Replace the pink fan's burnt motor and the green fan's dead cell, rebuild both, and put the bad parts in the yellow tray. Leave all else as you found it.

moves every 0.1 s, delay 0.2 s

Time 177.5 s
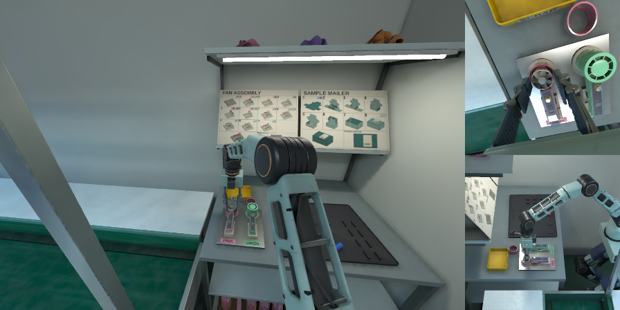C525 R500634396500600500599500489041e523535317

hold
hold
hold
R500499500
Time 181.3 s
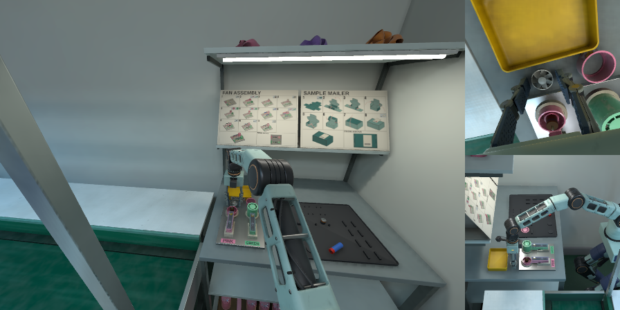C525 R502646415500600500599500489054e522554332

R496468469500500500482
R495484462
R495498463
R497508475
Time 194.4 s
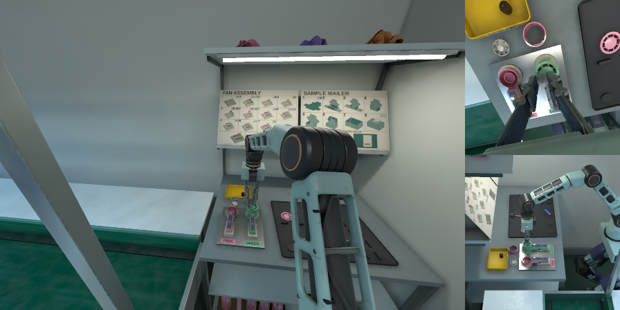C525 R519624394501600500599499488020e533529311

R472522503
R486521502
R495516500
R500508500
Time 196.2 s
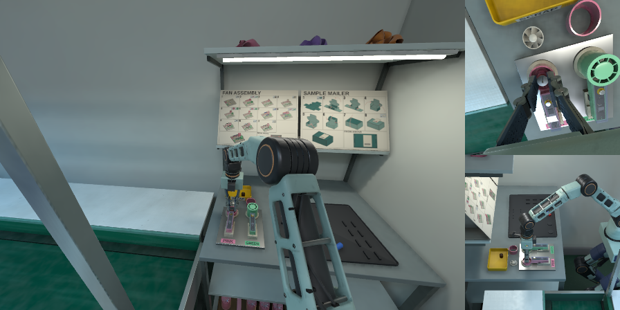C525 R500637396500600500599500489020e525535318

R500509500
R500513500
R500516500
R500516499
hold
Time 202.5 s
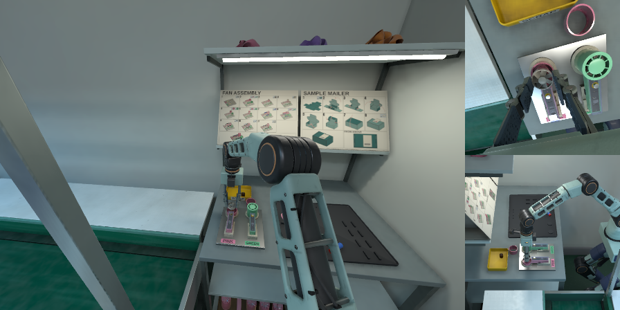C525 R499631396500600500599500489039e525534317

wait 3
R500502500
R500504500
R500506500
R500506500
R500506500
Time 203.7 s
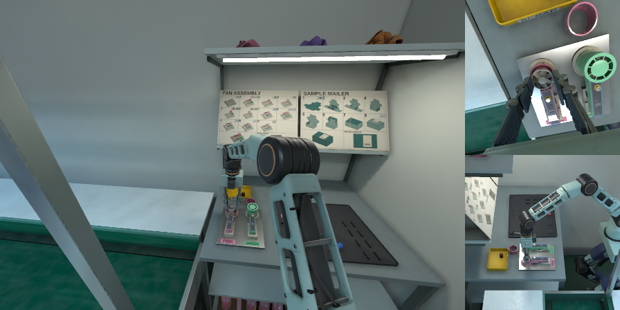C525 R500634396500600500599500489039e525535318

R500513500
R500516500
R500517500
hold
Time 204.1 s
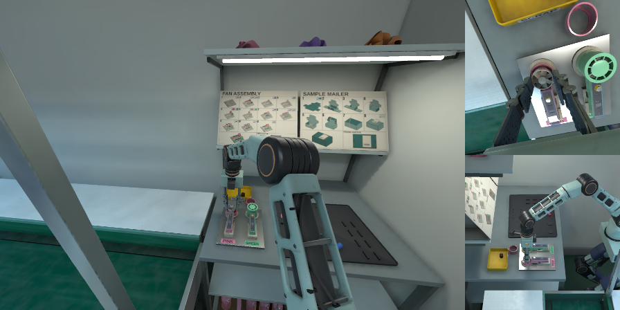C524 R499635397500600501599501489039e525535319

hold
R500510500
R500504500
R500501500
R500498500
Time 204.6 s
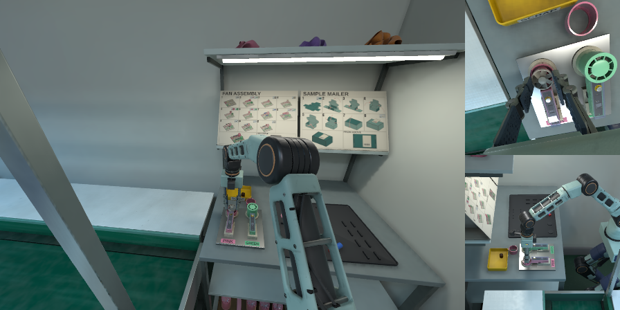C525 R499634397500600500599500489039e525535318

hold
hold
hold
R500498500500500500514
hold
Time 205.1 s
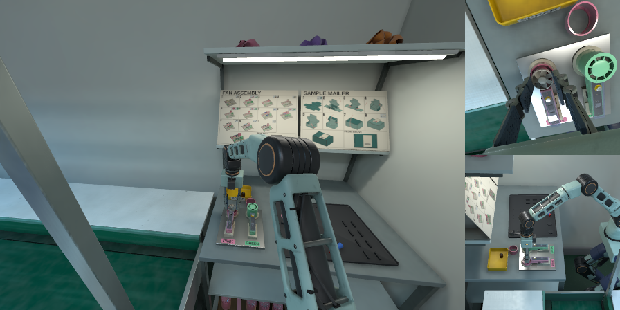C525 R500634396500600500599500489039e525535317

hold
hold
hold
hold
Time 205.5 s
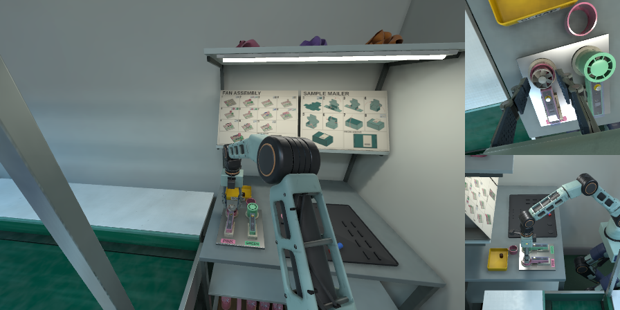C525 R500634396500600500599500489054e525535317

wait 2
R509481506
R520465514
R533471523
R541490529500500500512
R545505531
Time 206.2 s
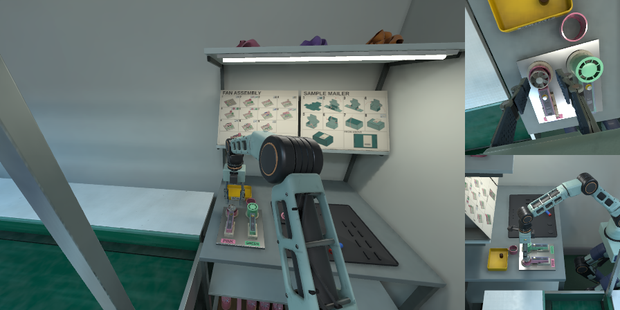C525 R503626399500600500599500489054e526534317

R542513529
R529525520
R515534510
R505529503
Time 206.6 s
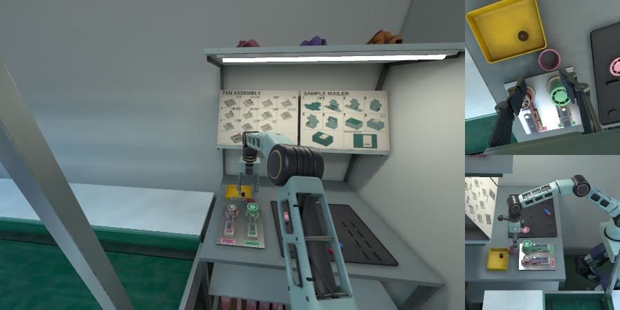C525 R521626411499600500599501489066e533543326

R501518501
R500508500
hold
hold
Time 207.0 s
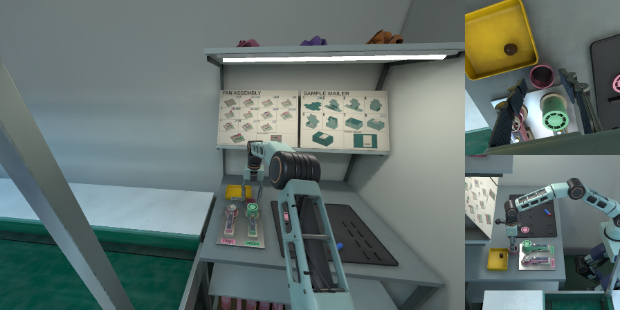C525 R525638414500600500599500489066e534548329

hold
hold
R499506500
R499512500
R499513500
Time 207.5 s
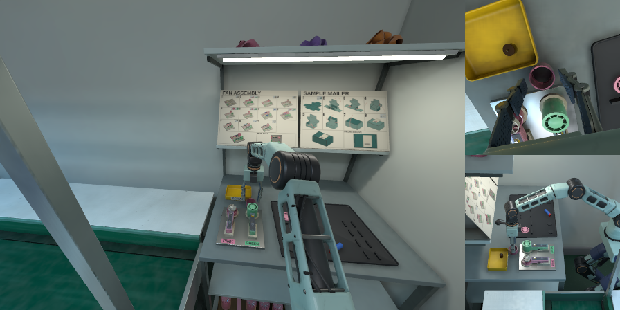C525 R525638414500600500599500489066e534548329

R500508500
R500504500
hold
hold
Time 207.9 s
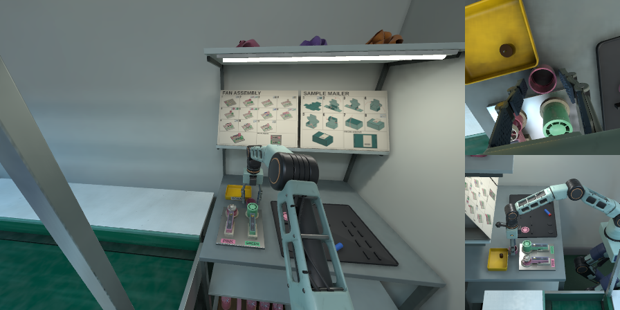C525 R525643414500600500599500489066e534549330

R500499500500501500474
hold
R500500500
hold
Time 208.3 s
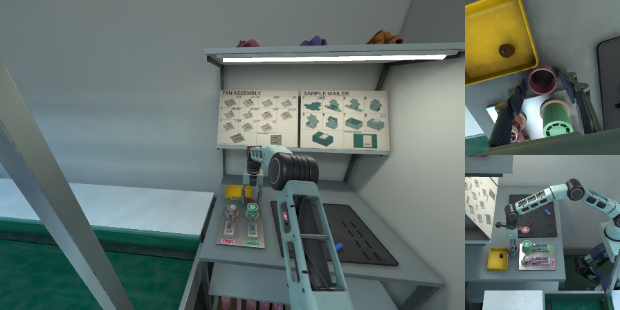C525 R525643414500600500599500489065e534549330

hold
hold
hold
hold
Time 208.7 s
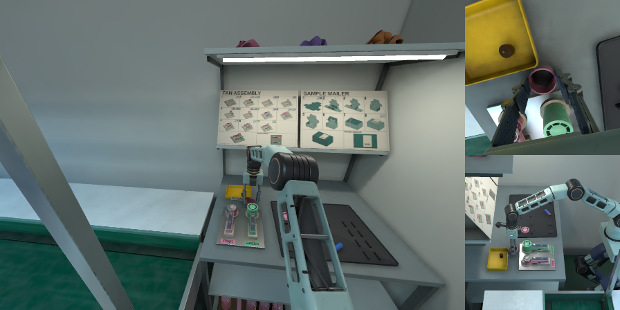C525 R525643414500600500599500488051e534549330

R500477500
R498455498
R486451491
R474465483
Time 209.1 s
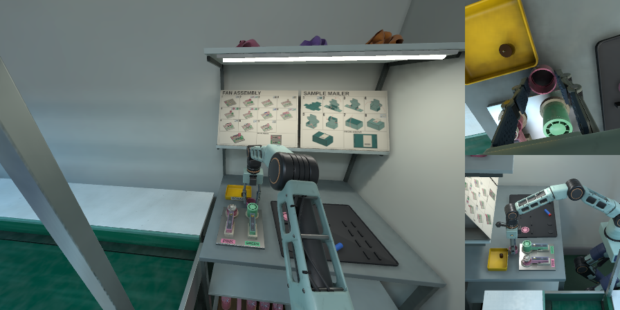C525 R525640414500600500599500488050e534548329

R463480476
R458493472
R459502473
R466505477
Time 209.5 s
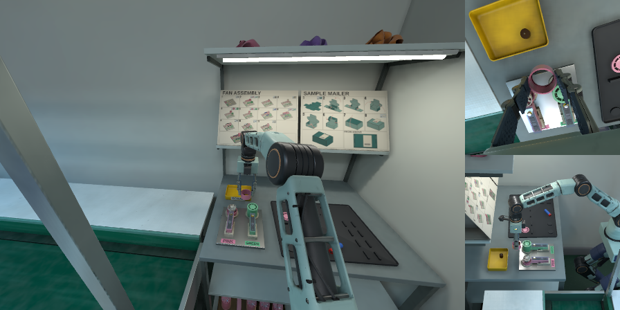C525 R515623407500600500599500488050e530539322

R478508485
R490509493
R496506498
R499502499
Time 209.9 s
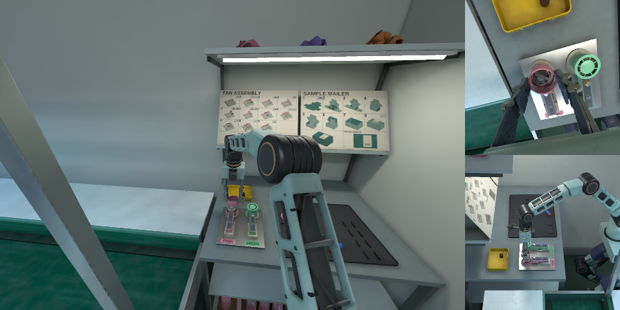C525 R501625398500600501599500488050e524533316

R500500500
hold
hold
hold
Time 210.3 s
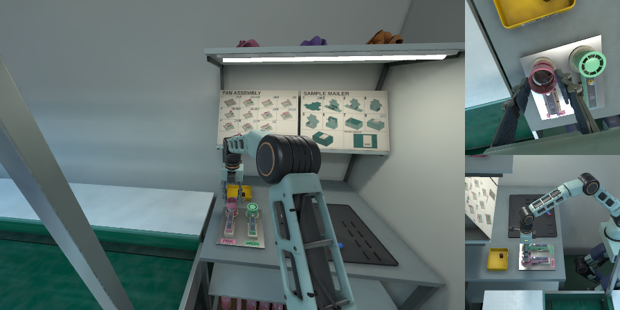C525 R500627397500600500599500488050e524533316

R500507500
R500513500e503504504
R501515499
R501515498
R500517497
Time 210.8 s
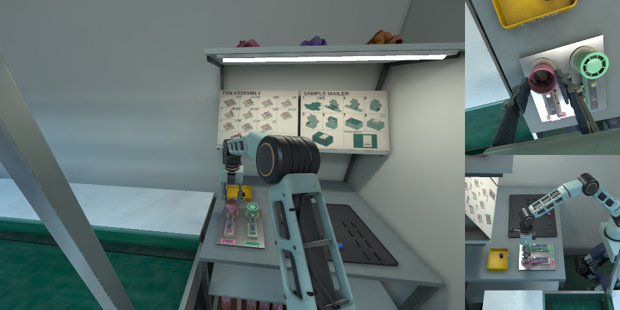C525 R500629397500600500599500488050e525534317

R500512499
R500505499
hold
hold
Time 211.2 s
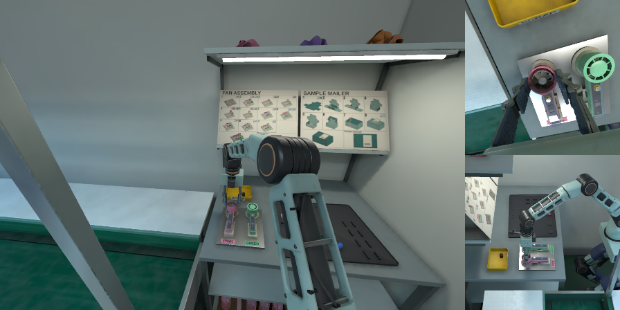C525 R500633397500600501599500488050e525535318

R500500499
R500494499
R500489500
R499485500
R499483500500499500500
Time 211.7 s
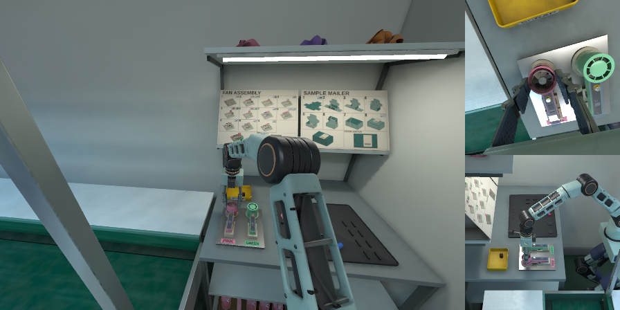C525 R500633397500600500599500488050e525534317

R500484499
hold
R500499501
hold
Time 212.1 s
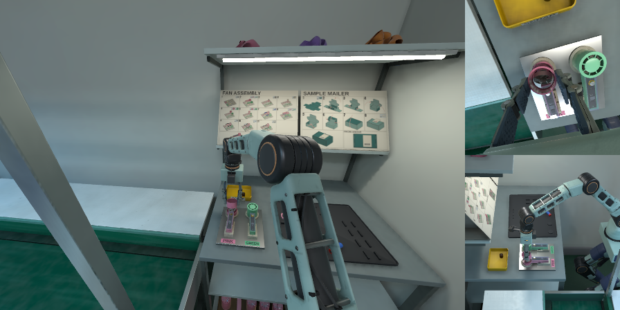C525 R500627397500600500599500489050e525533316

hold
hold
R515494509504500499500
R530489519508500499500
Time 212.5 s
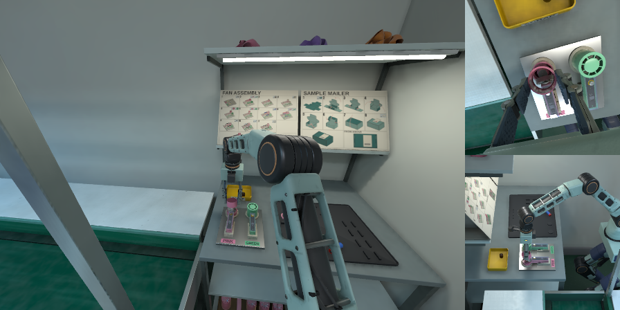C525 R500627397500600500599500489050e525534316

R539491525510500499500
R540499526512500499500
R539509525512501499500
R535519521511501499500
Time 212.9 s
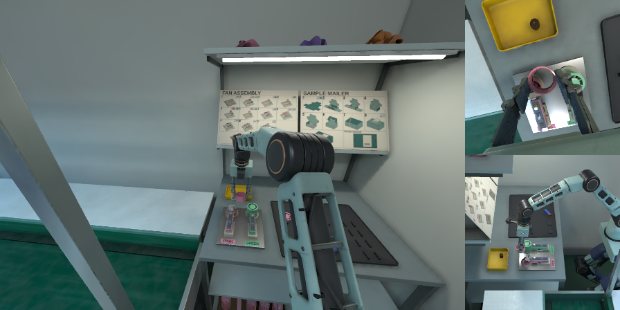C525 R513624405501599512599500489050e528532314

R522531514
R508536506502500499500
R502533502
R500524500
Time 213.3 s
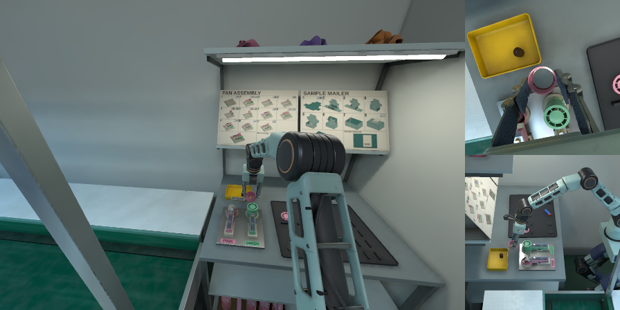C525 R525633413502597523599500488050e533532315

R500514499
R499510499
hold
R499502500500500500515
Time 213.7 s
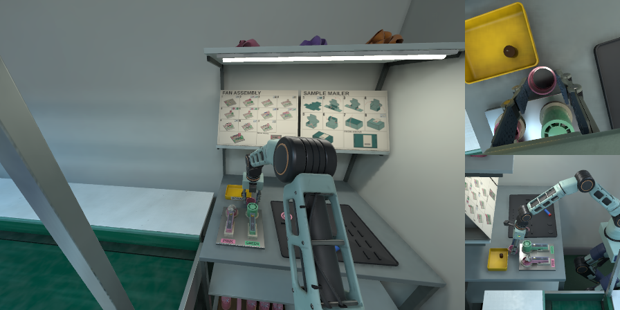C525 R525643413503597524599500488050e533535318

hold
hold
hold
hold
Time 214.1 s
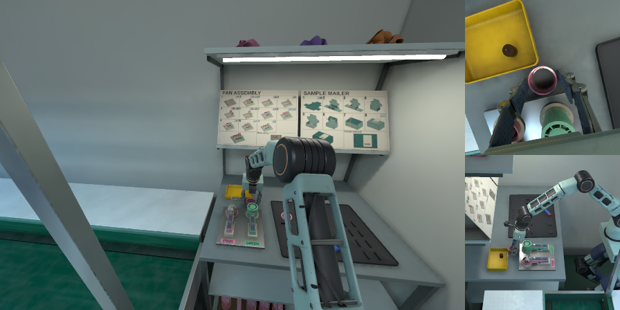C525 R525644413503597524599500488066e533536319

hold
R500476500
R498455498501500500500
R493456492505499500500
R487472487510499500496
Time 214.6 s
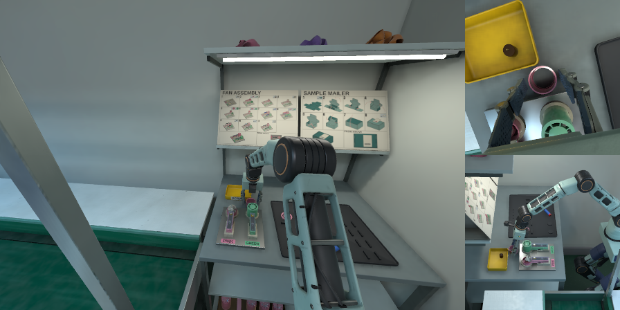C525 R525640413503597524599500488066e533534317

R483485484514500499500
R481492482517501499500
R479497480519500499500
R480499480518500499500
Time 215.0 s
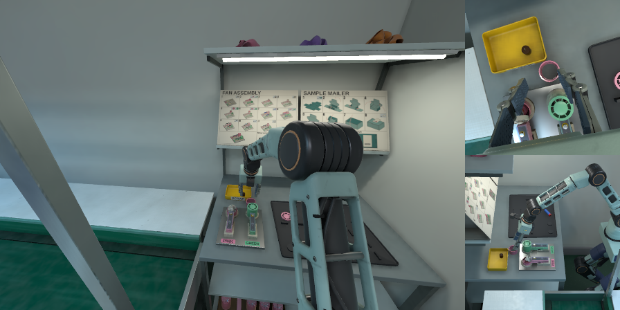C525 R520626408503593537599501489062e530524304

R484499484513500500500
R490500491507500500500e489496487
R494501494505500500500e490498492
R494501495505500500500
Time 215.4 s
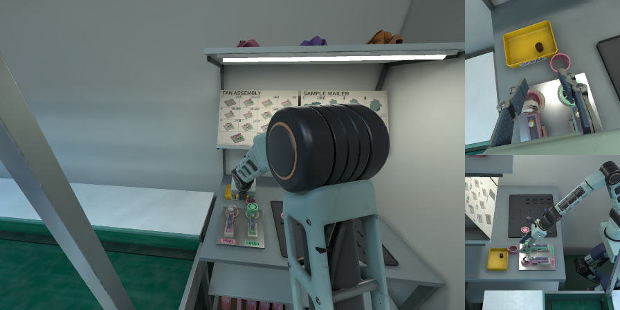C525 R512625401504580560599503490062e522517289

R493501494505500500500
R494502494504500500500
R494502493504500500500
R495505493504501500500
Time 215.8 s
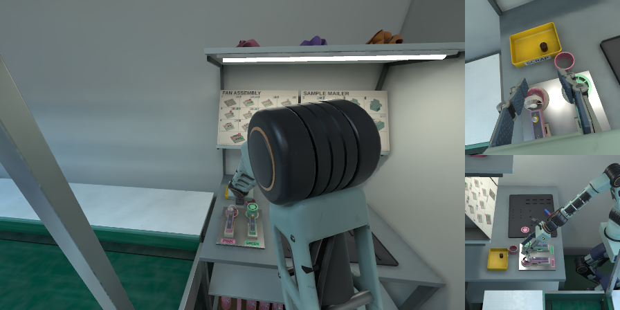C525 R509625398504575566599503490062e515516285

R493501494506500499500e440517480
R494498495507500499500e440522478
R493495494507500499500e449522479
R495497495507501500500e457522482
